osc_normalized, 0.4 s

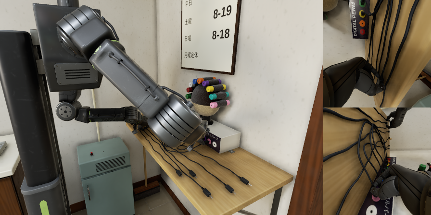R 548 -109 35, 68 0 -73, 0 100 0, 0, tips 14 33 104, 15 47 104, 5 37 61, -8 34 54, -18 33 49. L 379 228 14, 0 68 -73, -100 1 0, 9, tips 13 -24 104, 13 -55 106, 5 -37 62, -8 -34 55, -18 -33 50. Base. Camera 43 -704 444, 43 86 -29, 89 -45 -2

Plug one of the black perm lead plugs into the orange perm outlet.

[0.051, -0.003, 0.009, 0.000, 0.000, 0.000, 1.00, 0.012, 0.058, -0.040, 0.018, -0.055, -0.045, 0.000, 0.000, -0.014, 0.000, 0.000, -0.009, 0.005, 0.000, -0.009, -0.003, 0.000, 0.001, 0.000, 0.000, 0.000, 0.77, 0.000, 0.000, 0.000, 0.000, 0.000, 0.000, 0.000, 0.000, 0.000, 0.000, 0.000, 0.000, 0.000, 0.000, 0.000, -0.002, 0.000, 0.000]
